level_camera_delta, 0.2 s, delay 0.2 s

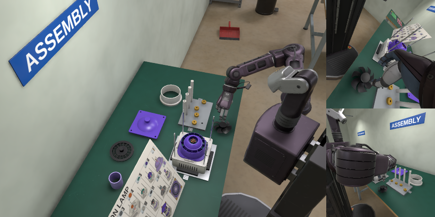R 265 1001 855, 0 100 0, -45 0 -89, 47, tips 13 9 105, 20 69 106, 5 70 105, -8 34 55, -18 33 50. Base. Camera 1124, -3 74 67, 100 3 0

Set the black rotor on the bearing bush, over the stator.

R500547499500500500499t500500500i500500500m500499500r500500500l500500500 B500500500
